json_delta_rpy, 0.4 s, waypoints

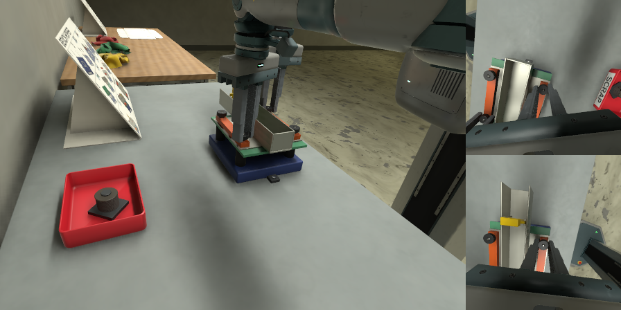R 502 -111 909, 0 0 -100, -98 -21 0, 25. L 604 46 910, 0 0 -100, 79 61 0, 25. Base. Camera 736 568 1175, -18 -84 -51, -98 17 7

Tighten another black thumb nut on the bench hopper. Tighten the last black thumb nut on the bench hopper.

{"right": {"position": {"x": 0.0, "y": -0.1, "z": 2.7}, "rotation": {"roll": 0.0, "pitch": 0.1, "yaw": -0.9}, "grip": 0.33}, "left": {"position": {"x": 0.0, "y": -0.1, "z": 2.7}, "rotation": {"roll": 0.1, "pitch": 0.1, "yaw": -0.4}, "grip": 0.33}, "base": {"forward": 0.1, "left": 0.1, "turn_left": 0.0}}
